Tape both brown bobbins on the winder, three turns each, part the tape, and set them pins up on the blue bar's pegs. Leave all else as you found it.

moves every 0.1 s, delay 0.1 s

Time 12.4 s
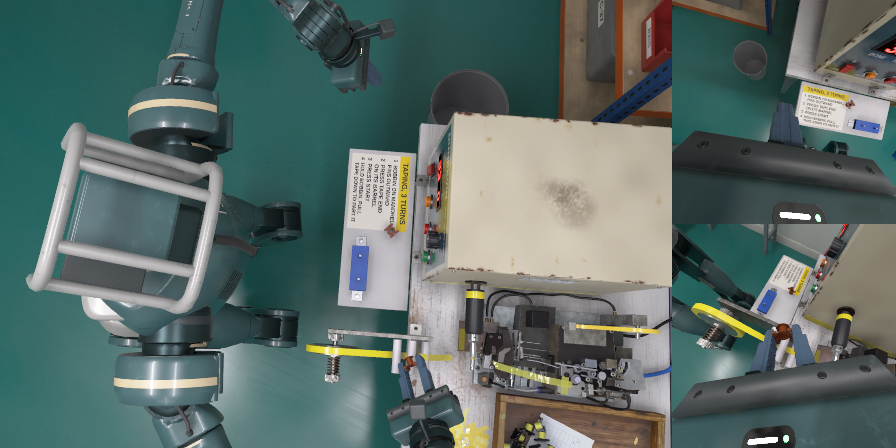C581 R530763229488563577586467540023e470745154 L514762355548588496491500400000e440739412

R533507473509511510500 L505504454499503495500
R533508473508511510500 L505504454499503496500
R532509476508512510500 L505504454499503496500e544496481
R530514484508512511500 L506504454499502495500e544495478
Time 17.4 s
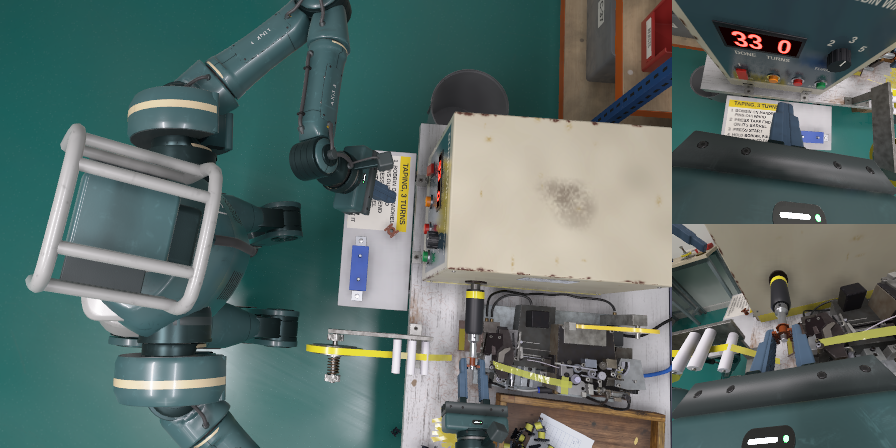C581 R560784230506534594600500493023e482760165 L520766303562577488481500402000e490737384

hold
hold
hold
R500500501500500500513
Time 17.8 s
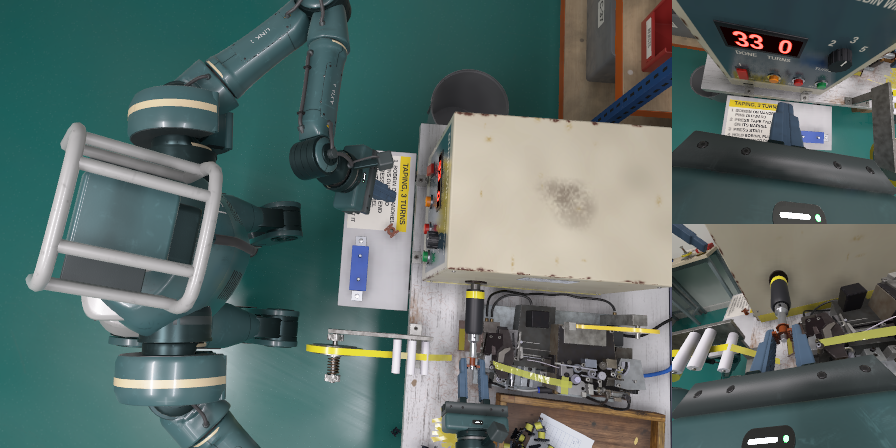C581 R560784230506534594600500494023e482760165 L520766303562577488481500402000e490737384

hold
hold
hold
R500500499
R500500494
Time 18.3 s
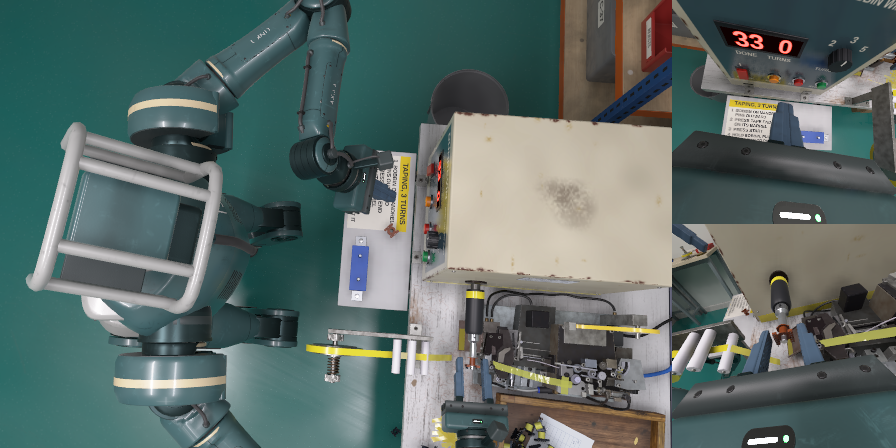C581 R560784230506534594600500494036e482760165 L520766303562577488481500402000e490737384

R499500488
R499500485
R499500484
R499500489
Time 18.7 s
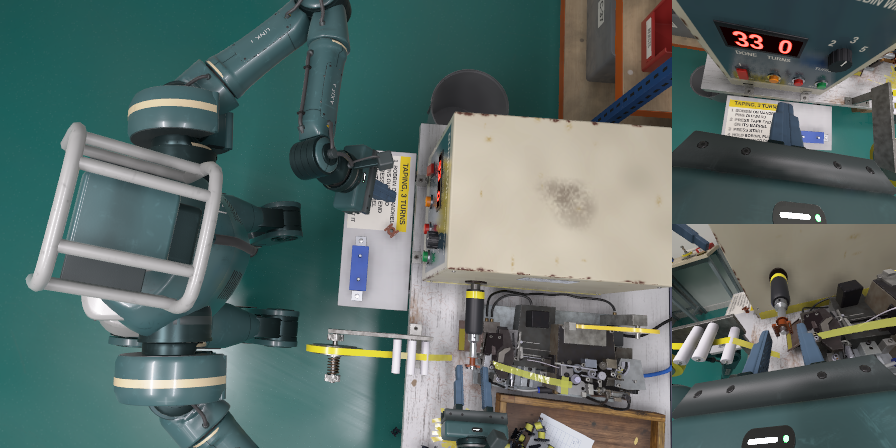C581 R559784226506534594600500493036e481760164 L520766303562577488481500402000e490737384

hold
hold
R496503501498500500464
R491508502496500500500
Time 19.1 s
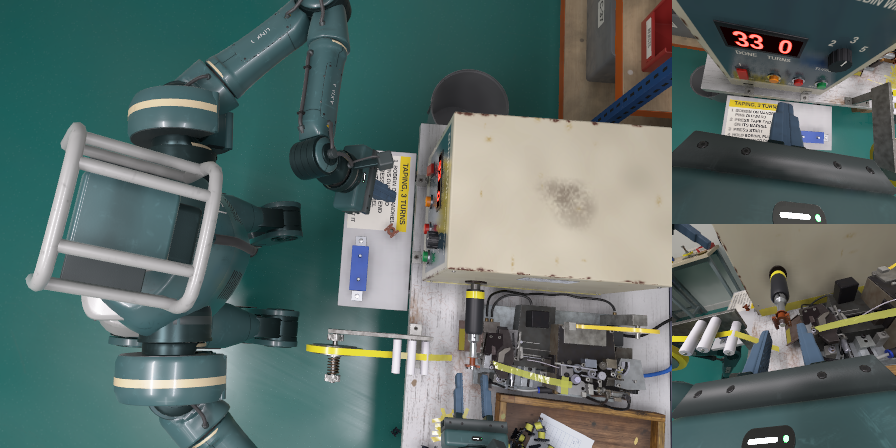C581 R559784223506534594600500494036e481760164 L520766303562577488481500402000e490737384

R485517502494500500500
R480524503494500500500
R478526505
R478526508499500500500
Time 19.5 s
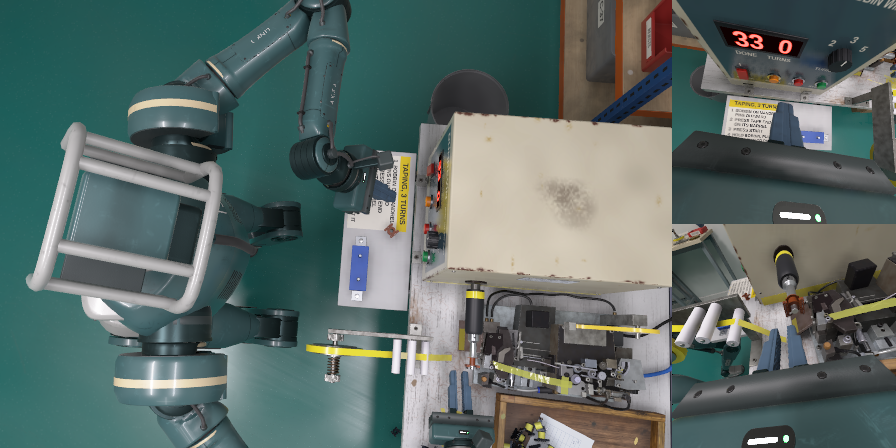C581 R553790224506541591600499493007e476760160 L520766303562577488481500402000e490737384

R482522511
R489516513
R495509515
R499503515
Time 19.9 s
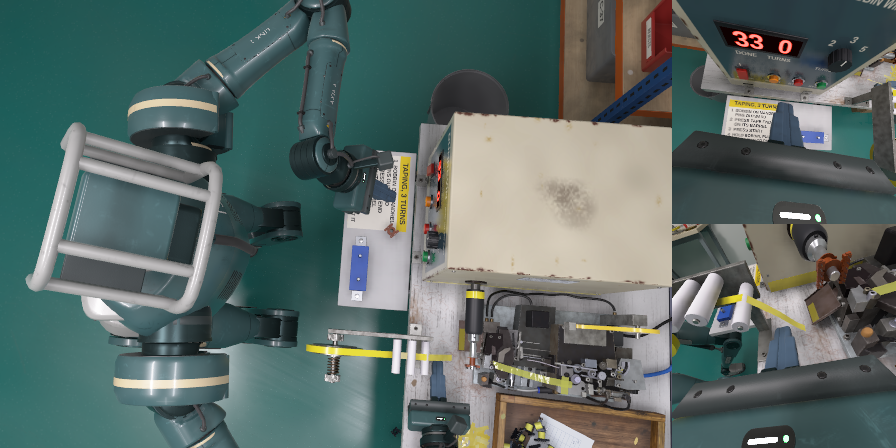C581 R545800229507542591600499493000e471763157 L520766303562577488481500402000e490737384

R503497510
R506492504
R508487500
R508484499 L500501499
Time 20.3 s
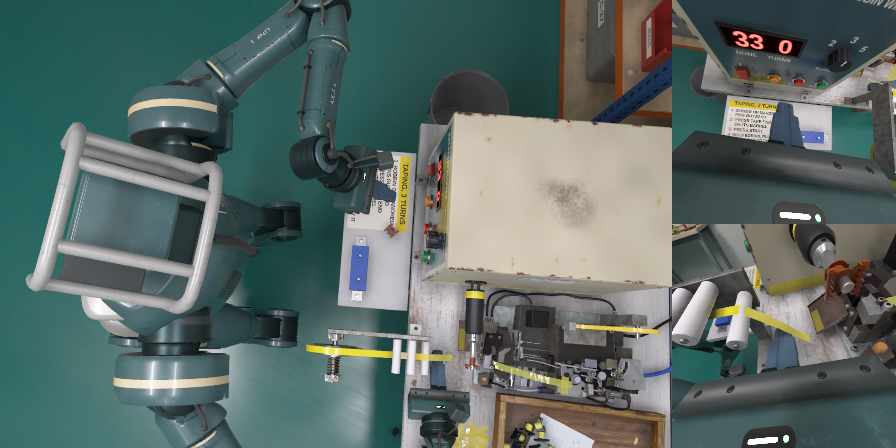C581 R546799233506542591600499493000e472764159 L520766303562577488481500402000e490737384

R507484500 L503506494500500499500
R506486500 L507511488500500498500
R505490500e505493501 L509514485500501497500
R503492500 L509516483499501496500
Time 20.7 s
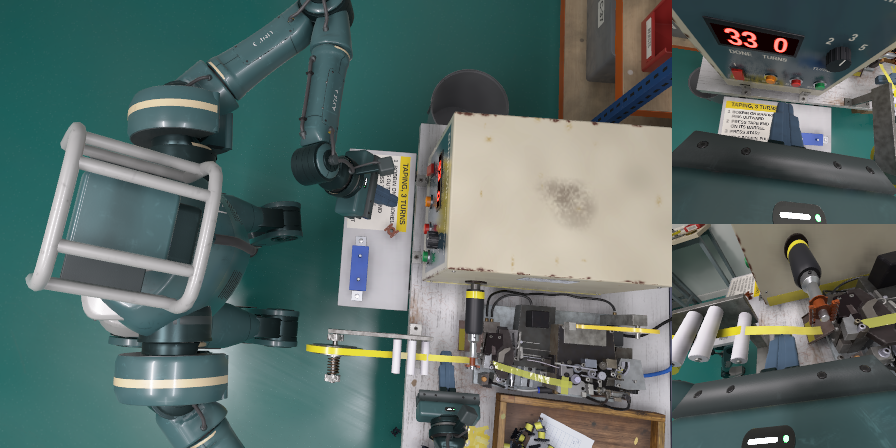C581 R549792233506542591600499493000e474762160 L522768301563576488481500402000e492738381

R501493500 L509517483499501496500
R500494499 L509517483499501497500
R500495500 L509517482499501497500
R500497500 L509517482500501496500
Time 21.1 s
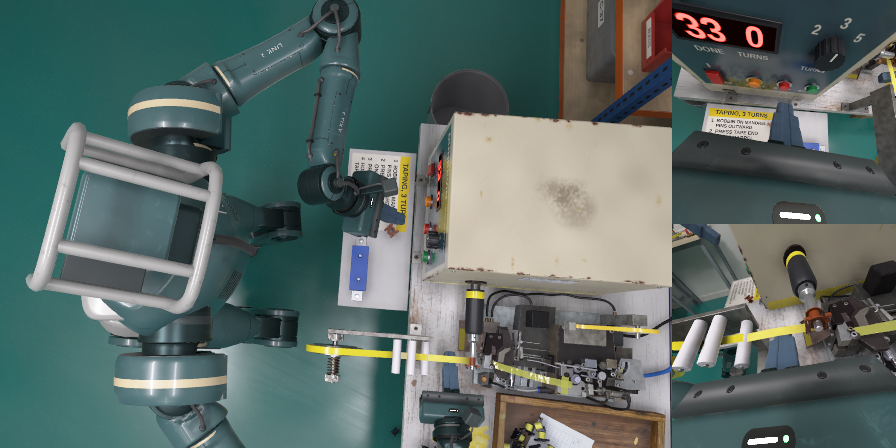C581 R550789233506542591600499493000e475760159 L526776293567573486480500402000e496743375

L510516483500501496500
L509517483499501497500
R500504499 L509517483499500497500
R500508496 L509516483499500497500e506508484
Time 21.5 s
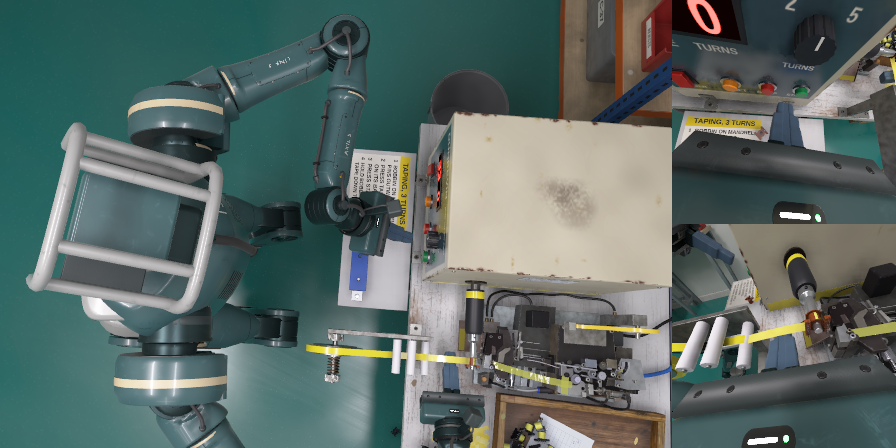C581 R550789233506542590600499493000e475759159 L530783286570569484478500402000e499748369

R500506487 L508513485500501497500
R501499479 L505510489500501498500
R509491480503500500500 L502505494
R517485484505500501500
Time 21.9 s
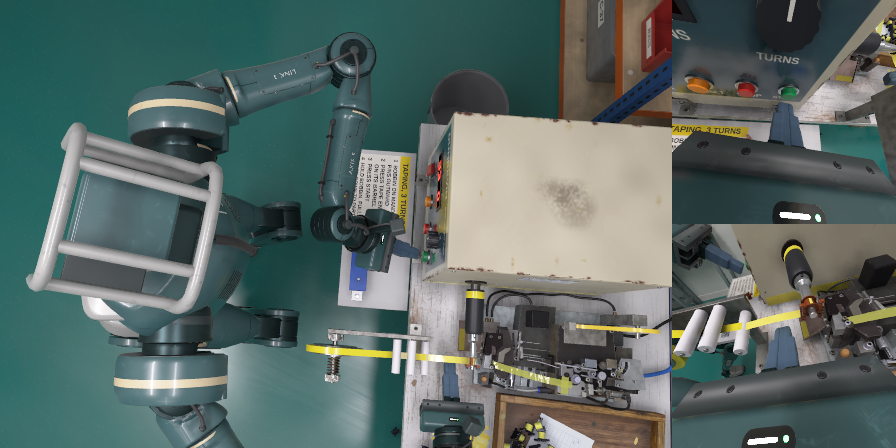C581 R550791228506542591600499493000e474760159 L533789279573566484478501403000e501751363

R520484490506500501500
R518485494505500500500
R511491497503500500500 L500500500500500499500
hold
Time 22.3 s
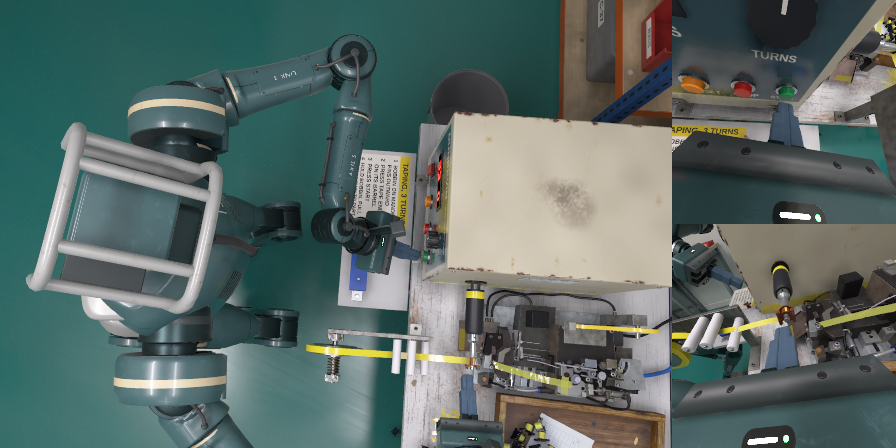C581 R558784222506535594600500493000e480760163 L533789279573566483478500403000e502752362

R500500500
hold
R500500500500500500540 L501500500
L505499500
L510498499
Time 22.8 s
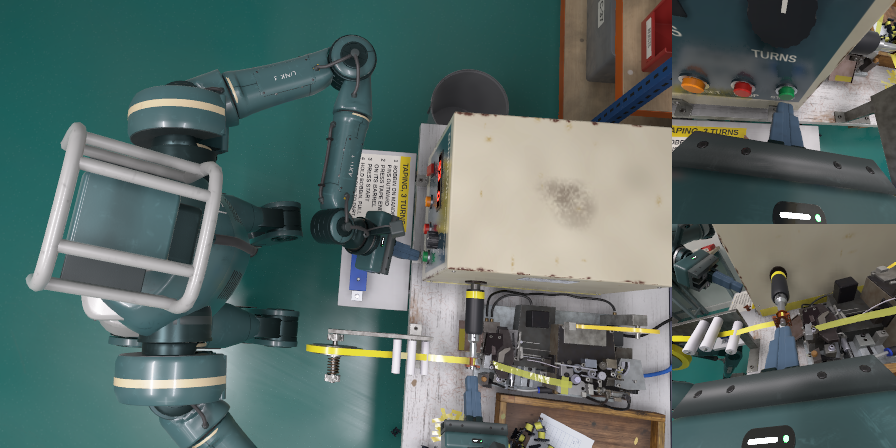C581 R559783222506534594600501494000e481760164 L534789279574566483478501403000e502752362

L510499499500500501500
L508499499
R500501500
hold
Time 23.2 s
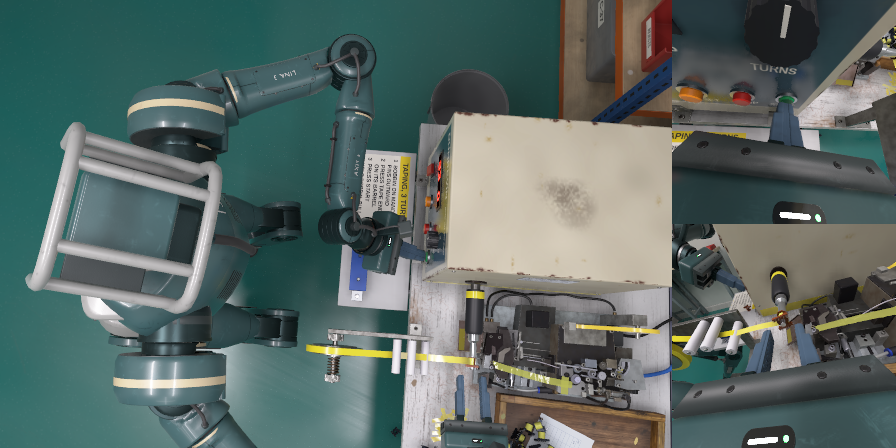C581 R559783222506534594600501494036e481760164 L536789278573567484477501403000e502752362

L498499500
L491498500
L485491496500500502500
L483483490501501505500e505488487
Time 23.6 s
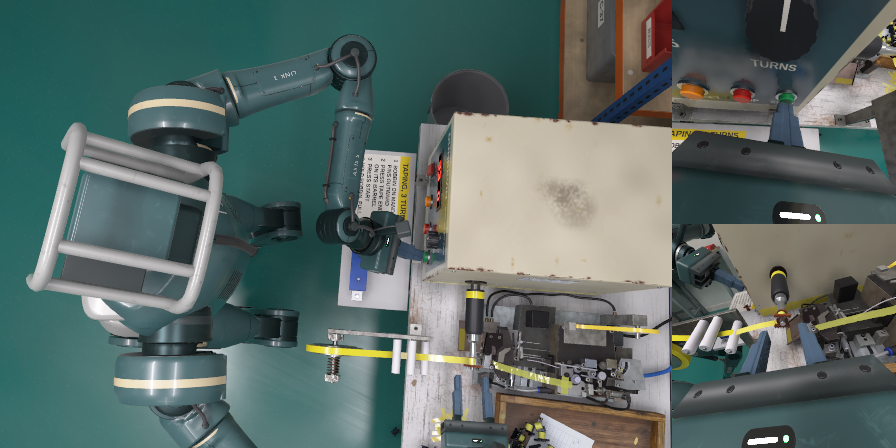C581 R559783222506534594600501494040e481760164 L535789279573567484478500403000e502752362

L485480480501502508500e508484480
L488481471500503511500e509485475
L491482466500504512500e508489469
L495482465500505512500e506492468
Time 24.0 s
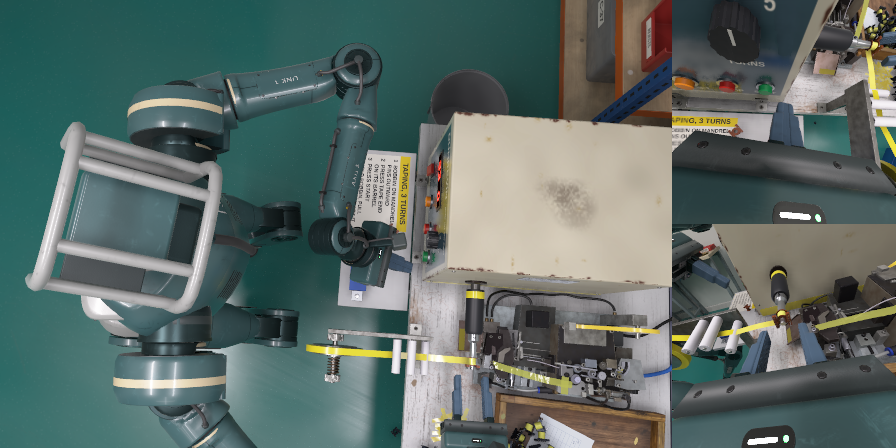C581 R559784222506534594600501494040e481760164 L529781270564575482475499403000e505746354

Re500498500 L500486464499505511500e505492469
L506489463499505510500
L512491463499505508500
R500499500 L515493465499505507500
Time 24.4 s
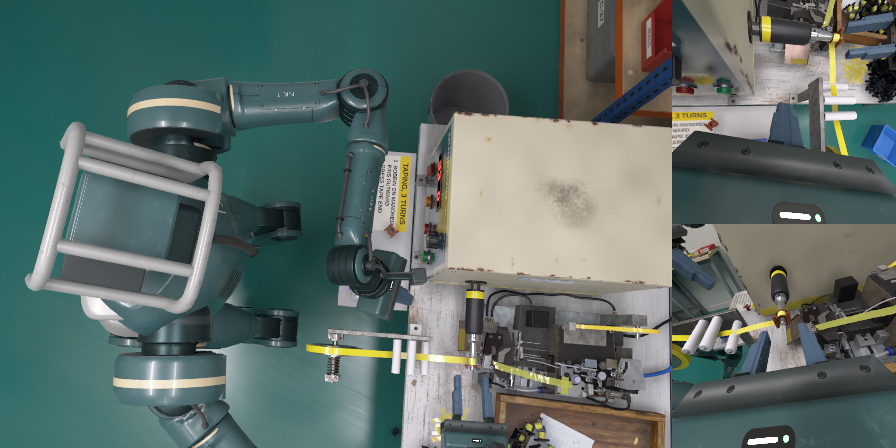C581 R559783222506534594600501494040e481759164 L529774254549584478469494405000e507743340

R500500504 L516494467499505507500
R501500508500501499500 L515495469499505507500
R501500510 L513496474499504505500
R501500510500500499500 L510497481499503503500
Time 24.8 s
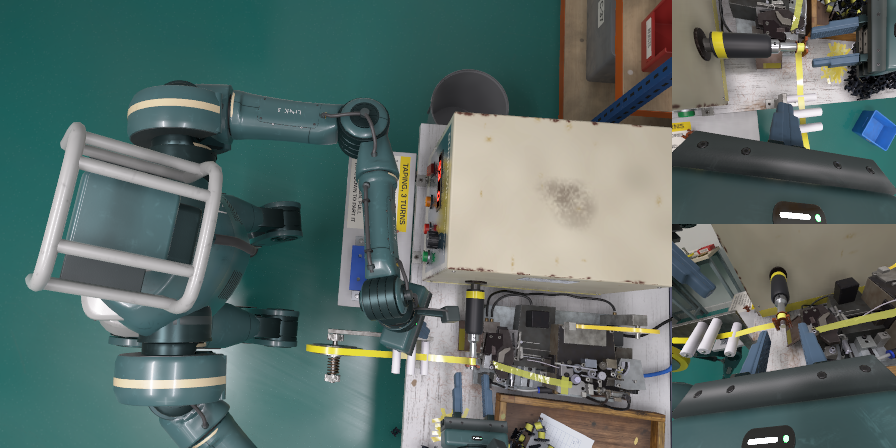C581 R559783224507534594600500493040e481760164 L535772240538589474463489408000e507741326

R501500510500500499500 L505498490
R501500509499500499500 L502499497
R500500505
R500500502500500499500
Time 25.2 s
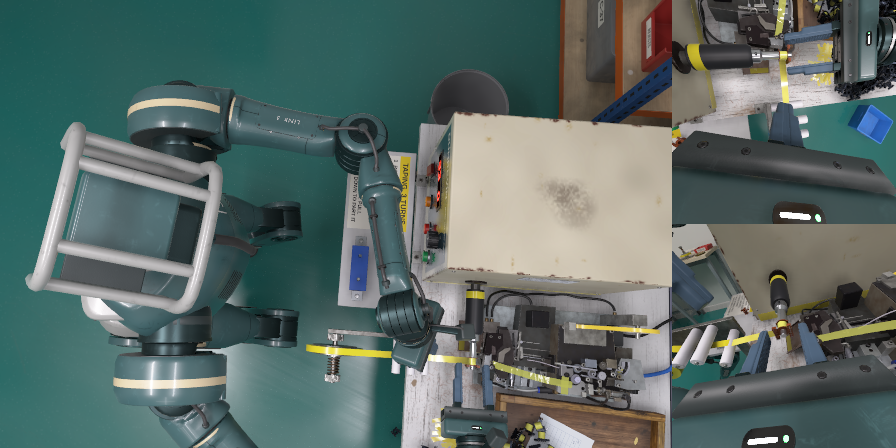C581 R559783228507534594600499493040e481760164 L538771234535590472461487409000e506741321

hold
hold
R500500502500500500493 L505504498500500501500
L510507495499501501500
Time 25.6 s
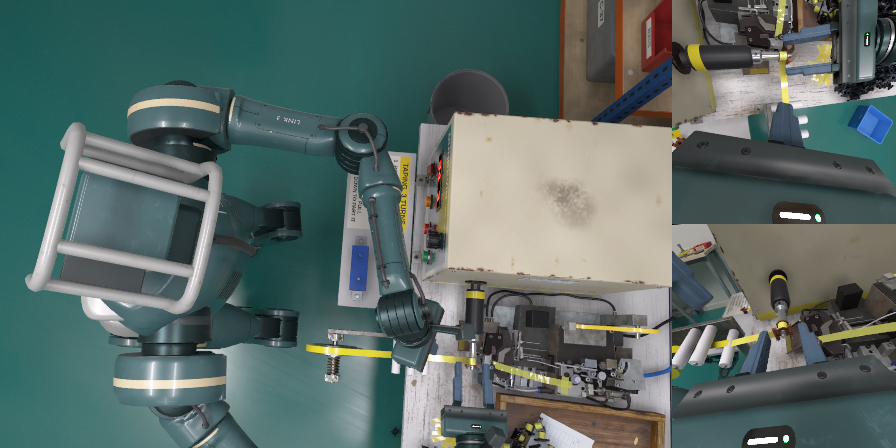C581 R559783228507534594600498493040e481760164 L538771234535590472461487409000e506741321

R501500502501501500493 L511508494499502501500
R502500502501501500493 L512508495
R502499502500500500493 L512509494499501501500
R502499502500500500493 L511510494499501501500
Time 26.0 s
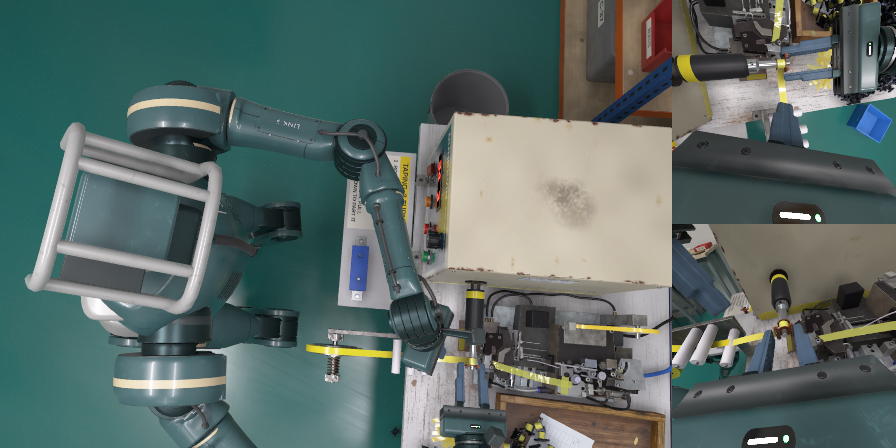C581 R559784228507534594600498493027e481760164 L543774232533590471460486410000e505742319

R500499502500500500493 L510510495499501501500
L508511496499501500500
R500499502501500500493 L505512497
L503512499
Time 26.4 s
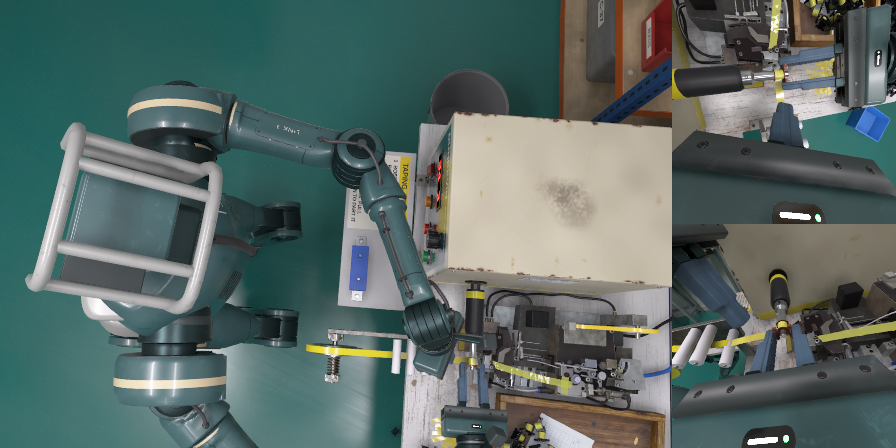C581 R559784228507535594600498493023e481760165 L547778230531590469458484411000e505745316

L502512499
L501512500
L500512500
L500513501
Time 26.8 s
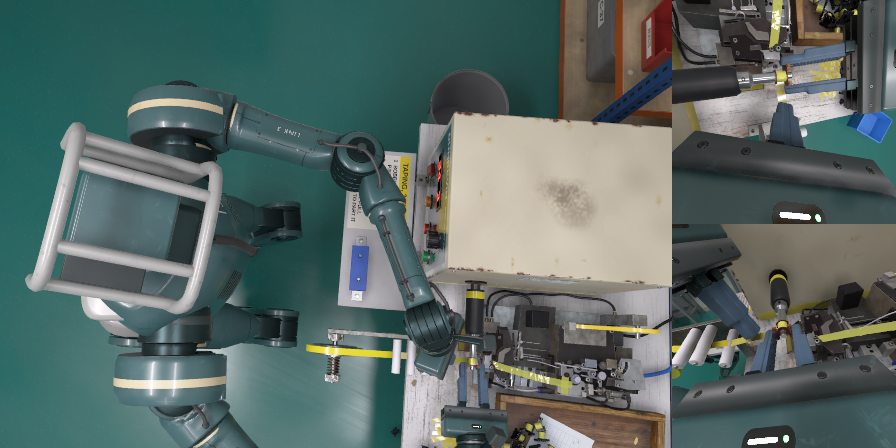C581 R559784228507534594600498493023e481760165 L548783229532590469458484411000e504747315

L501513501e500505503
L500510500e500502502
L500506500500501500500
hold
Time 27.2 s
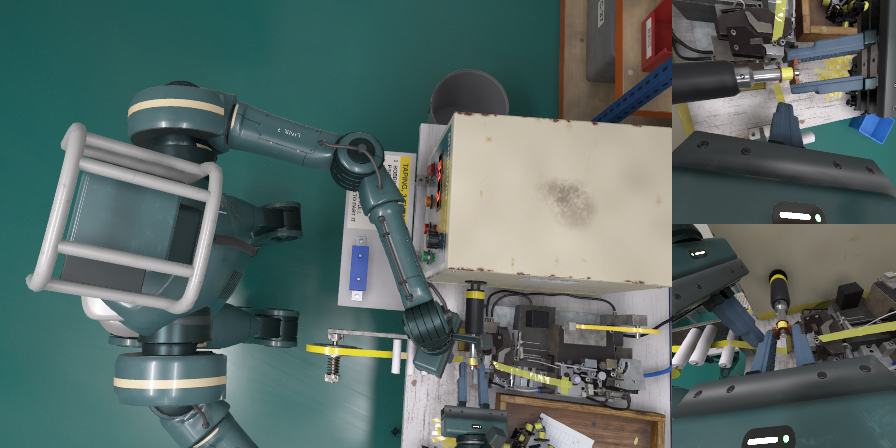C581 R559784228507534594600498493023e481760165 L548789229532590469458484411000e504750316

hold
hold
hold
hold
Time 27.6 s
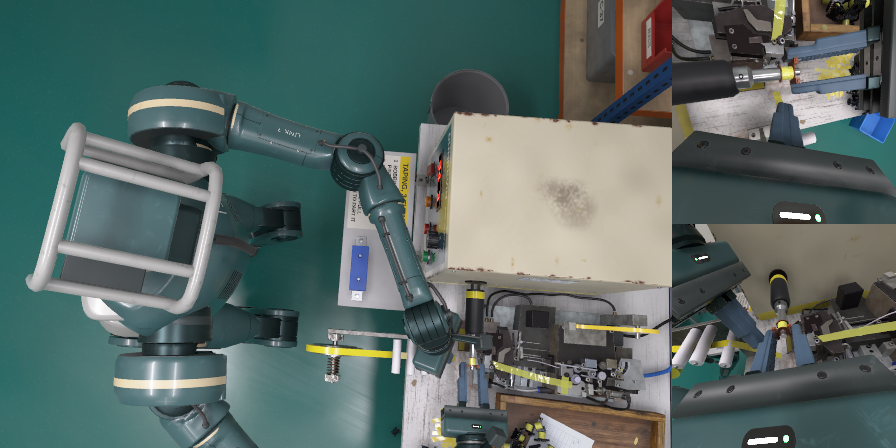C581 R559784228507534594600498493023e481760165 L548789229531590469457484411000e504750316

hold
hold
R500499500 L500487500
R500499497 L498472501500499500500
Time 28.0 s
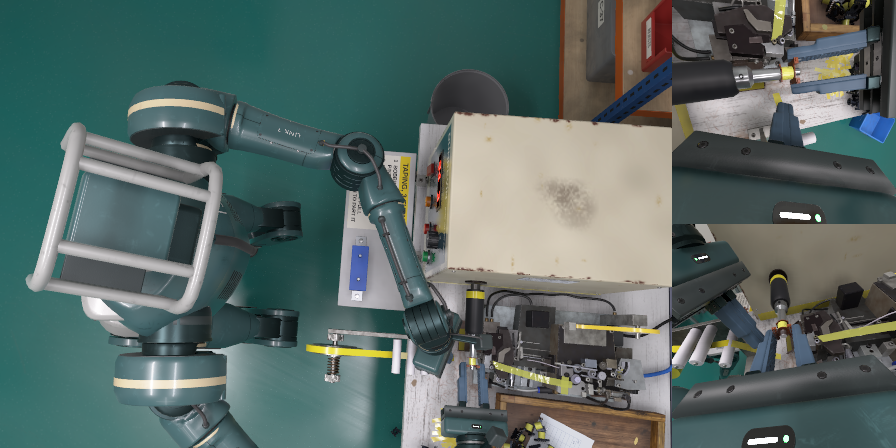C581 R559784228507534594600498493023e481760165 L548789229531590469458484411000e504750316

R499499491 L489463504
R498499485 L479462509502498499500
R497496480499500499500 L470467516503497499500
R495492476497499498500 L463473522503496499500e504485521
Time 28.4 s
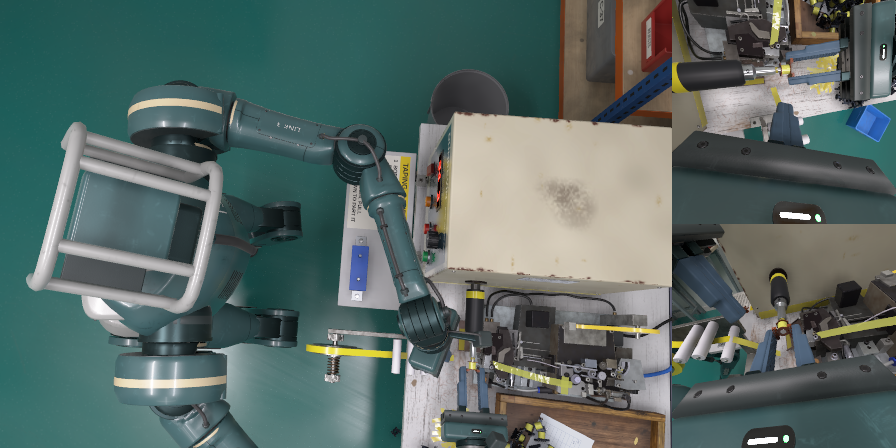C581 R559784225507534594600498493023e481760164 L544775231532590470459485410000e505743318

R490482478494496497500 L461482531504496500500e504487525
R486476485490493495500 L463490537506495501500
R483473491487491494500 L466494540506494501500
R480473495487491494500 L467496542506494501500e501493527
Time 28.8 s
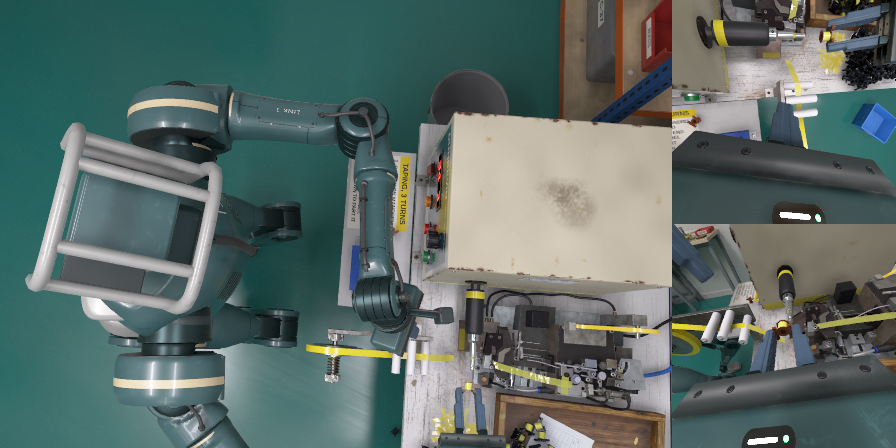C581 R555777217504542591600493499023e478755160 L527767244535591478465491407000e507738328

R475478504487491493500 L468496544506495501500e499481532
R472484513486490492500 L472497546506495501500e495470536
R469489521486490492500 L480498549504495500500e493478541
R468493525487491493500 L489499552502495500500e492494545
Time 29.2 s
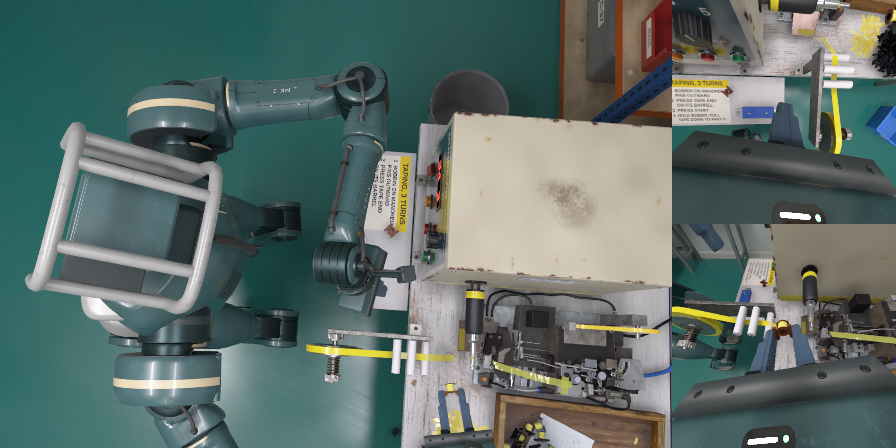C581 R545767218498560580597483516023e474747156 L514765263536593488473499404000e506730342

R468493526487491493500 L495499554501496499500e489501549
R468494526487491492500 L498500553501496499500e486506551
R468495527486490492500 L500500554500496499500e480505551
R470496528486490492500 L500500554500496499500
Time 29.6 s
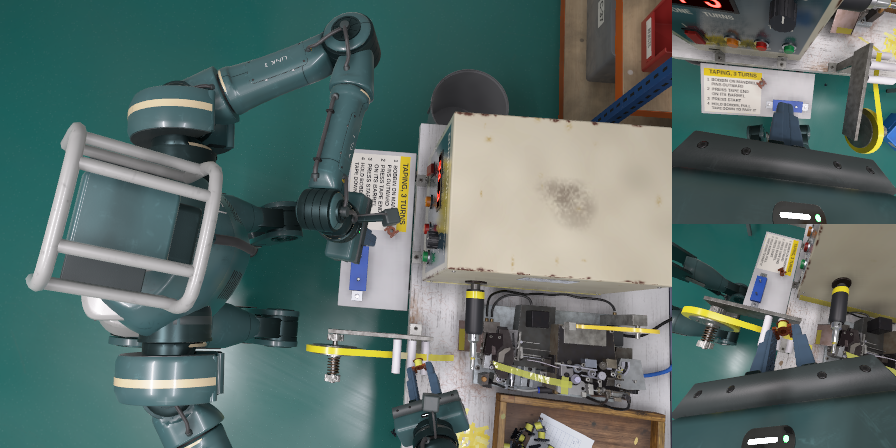C581 R531764229496575566591476533023e471743154 L510764286539592492479501402000e501729363

R475499530487491493500 L500499554500496499500
R480504532487491493500e519489513 L500499554500496498500
R486509535487491492500e525488519 L500500554501496498500
R490512537487491492500 L500500553501497499500
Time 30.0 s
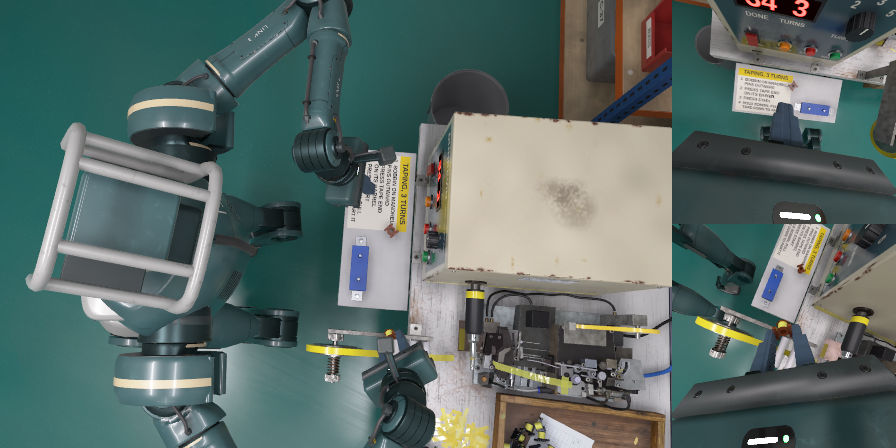C581 R519764242498588548582474550023e477739158 L510764310541591494485500401000e487733386

R491513537487490493500 L500499549500497499500
R491514538487490492500 L499499545500497498500
R492514538487491492500 L499499536500497499500
R492514538486491492500 L500499526500498499500
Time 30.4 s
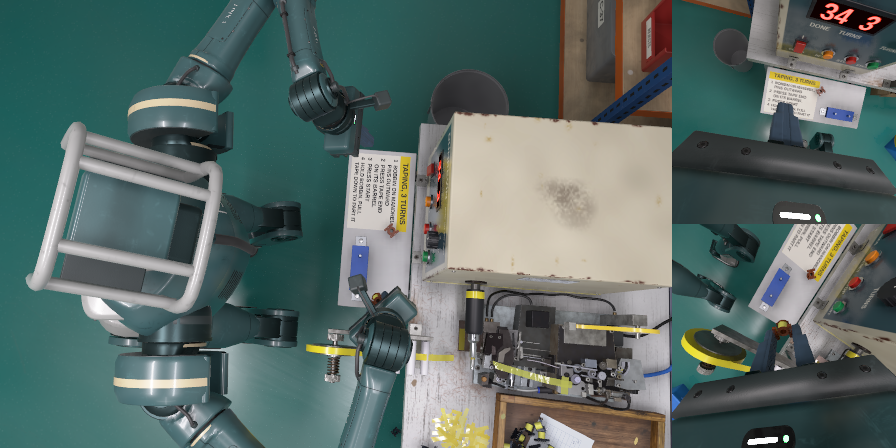C581 R515770258504595530571476567023e490734172 L510764331544590496489500401000e467737403

R493515537486491492500 L501500514
R493517535487491492500e522488551 L500500505
R495521528487491492500e516489546
R496526522487491492500e512495543
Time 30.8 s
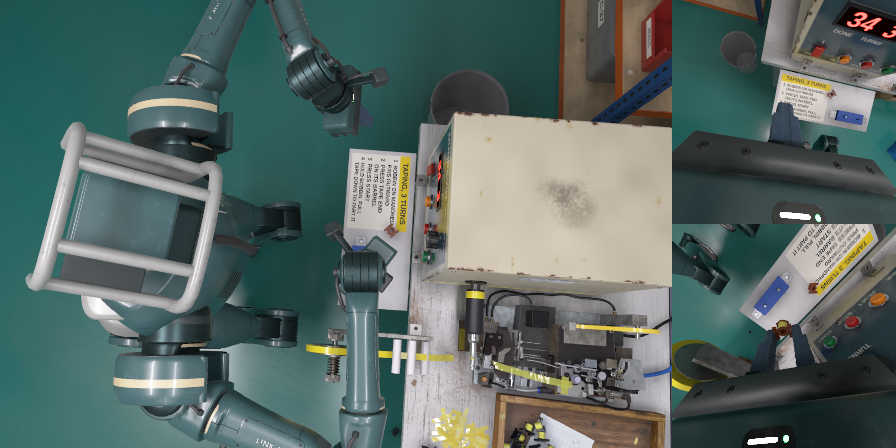C581 R511777274513599510558484580023e502729193 L509764338544589496491500400000e459738407

R497533515487491492500 L500500499
R497538508488491492500
R498538504489492493500
R498536503491494495500
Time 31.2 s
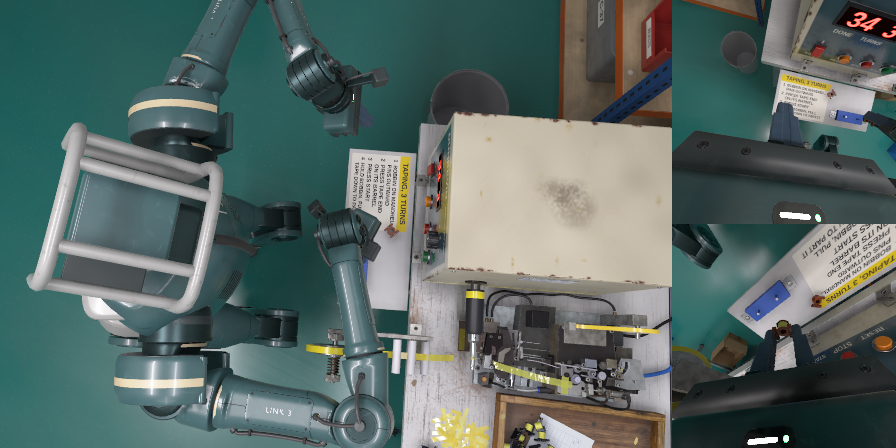C581 R510791281525597493545494589023e507730211 L509764338545589496491500400000e459738407

R499531502495497497500
R500524500499499499500
R500514499
hold
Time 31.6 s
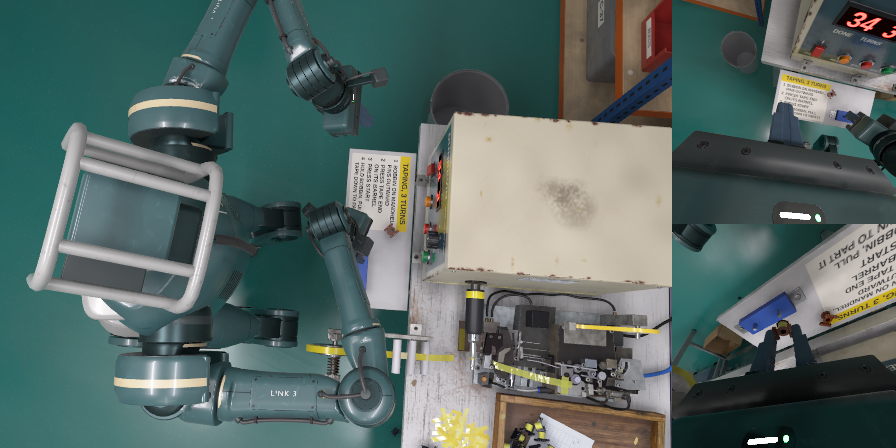C581 R509804282531594487540500592023e508735218 L509763338545589496491500400000e459738407

R500501500
hold
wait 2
R500501500
R499503499
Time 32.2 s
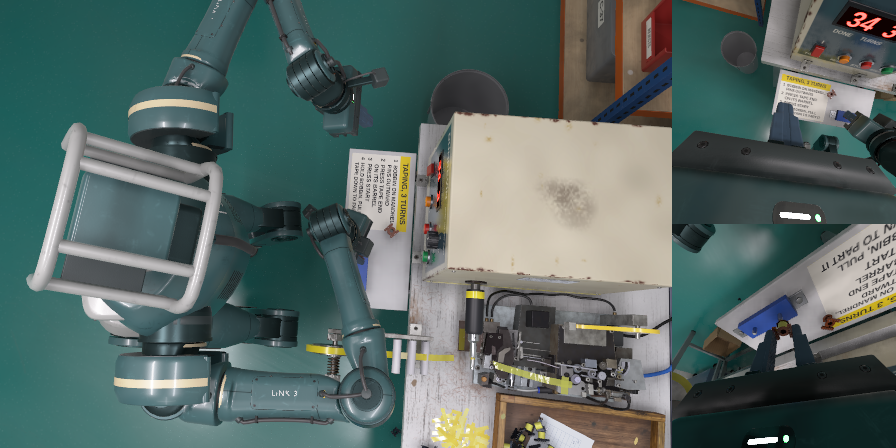C581 R509806282531594487540500592023e508736218 L509764338545589496491500400000e459738407

R499504498
R500505498
R500505499
R500505500
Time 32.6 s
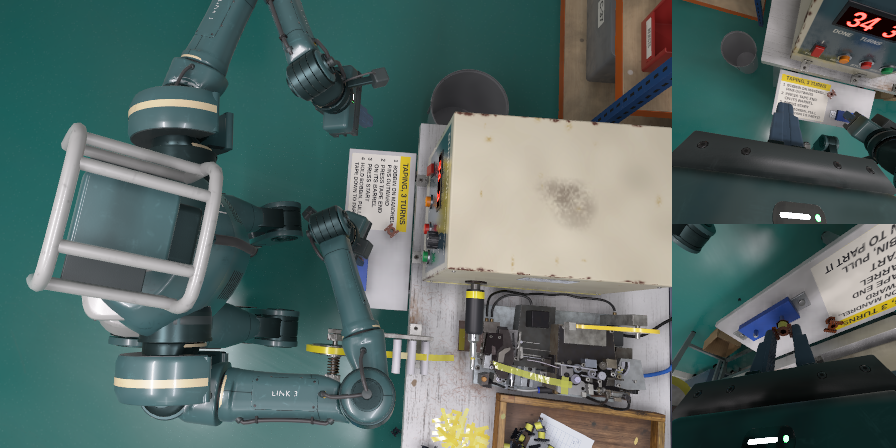C581 R509808281531594487540500592023e508737217 L509764338545589496491500400000e459738407

R500505500
R500505500
R500506500
R500506500
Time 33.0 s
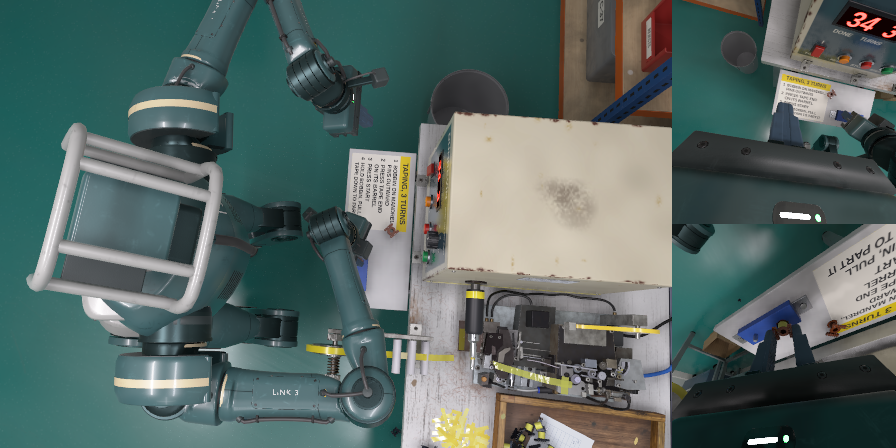C581 R509810281531594487540500592023e508738217 L509764338545589496491500400000e459738407

R500505500
R500505500
R500506500
R500500500
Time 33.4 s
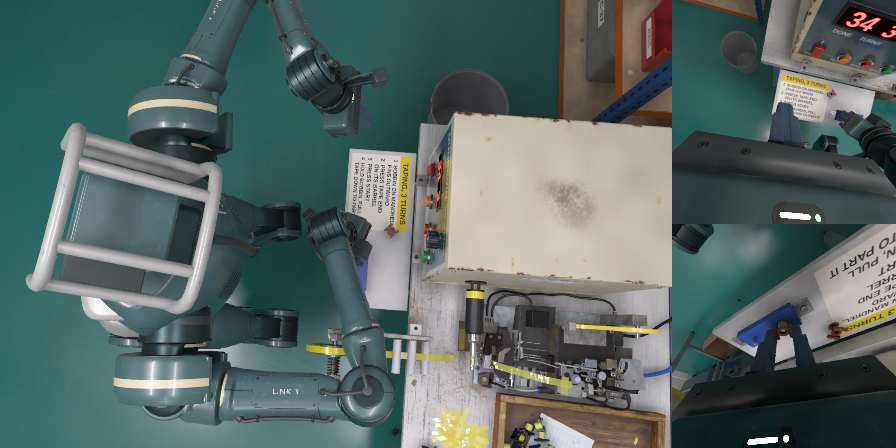C581 R509811281531594487540500592023e508739218 L509763338545589496491500400000e459738407

hold
hold
hold
hold
R500500500500500500519
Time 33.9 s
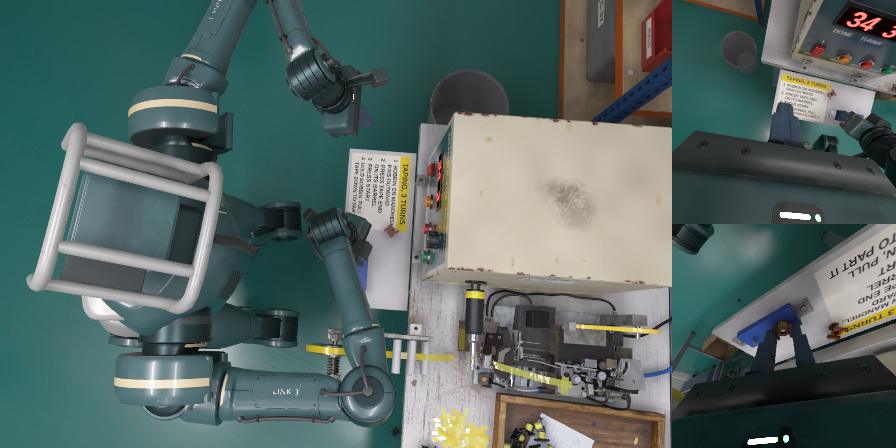C581 R509811281531594487540500592023e508739218 L509764338545589496491500400000e459738407

hold
hold
hold
hold
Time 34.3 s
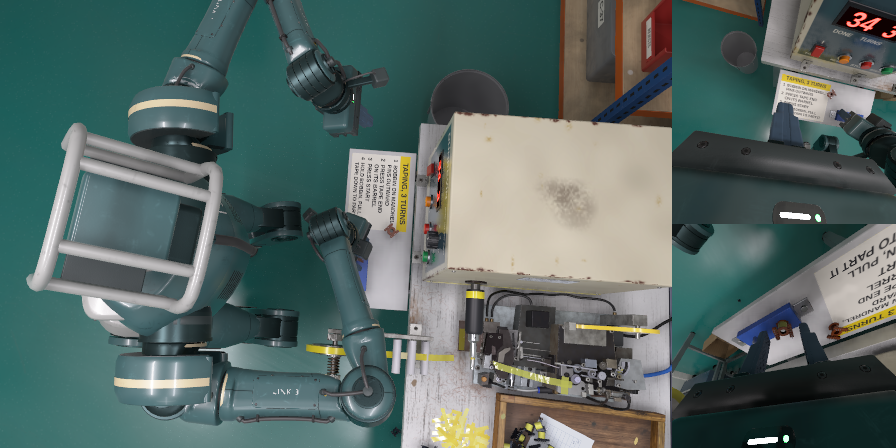C581 R509811281531594487540500592042e508739218 L509763338545589496491500400000e459738407

hold
R500496500
R500487500
R503481502500502500500
R507481505500507500500
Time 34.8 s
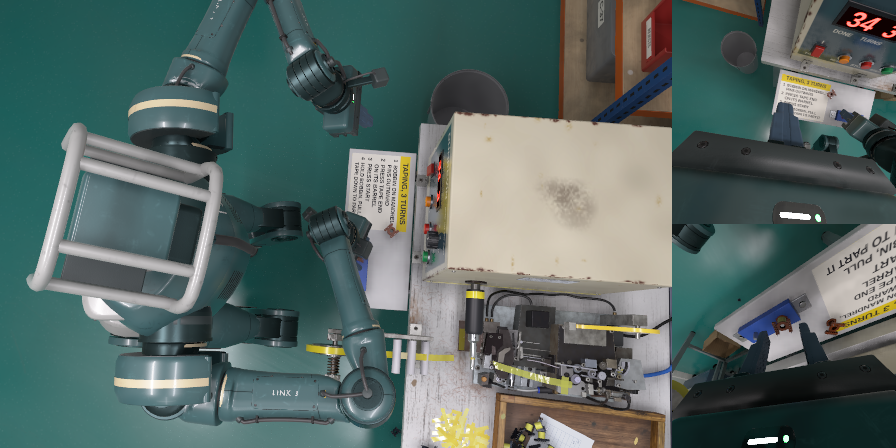C581 R509808281531594487540500592042e508737217 L509764338545589496491500400000e459738407

R512486509500512500500
R515495512500515500500
R516501513500516500500
R517502513500517500500
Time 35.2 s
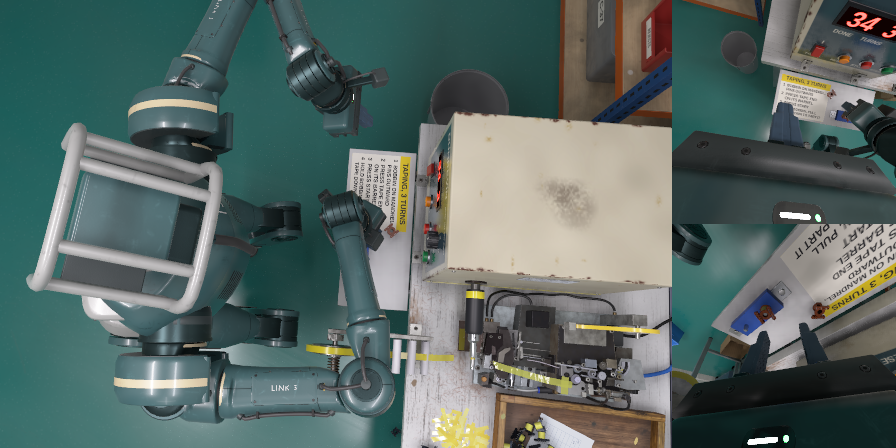C581 R514803286528594481557500583042e508735221 L509764338545589496491500400000e459738407

R518504514500516500500
R518507515500515500500
R517510513500511500500
R514512511500505499500
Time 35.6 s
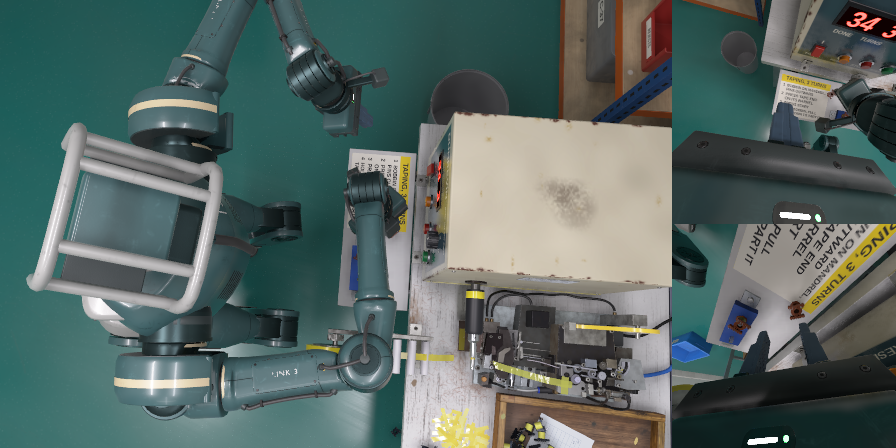C581 R522805292522594475574500567042e507738230 L509764338545589496491500400000e459738407

R510511508
R505506505
R502502501
hold
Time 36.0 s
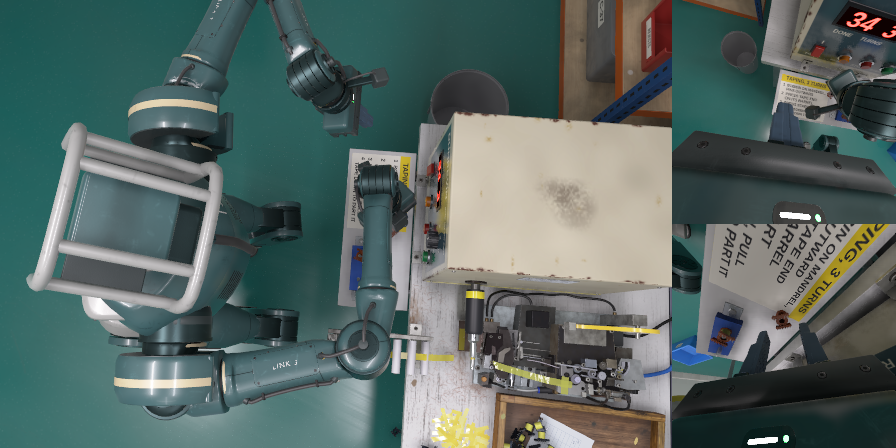C581 R526809295522594475576500565042e507741235 L509763338545589496491500400000e459738407

hold
hold
R500507500500499500492
R500514500501497500500
R500517500
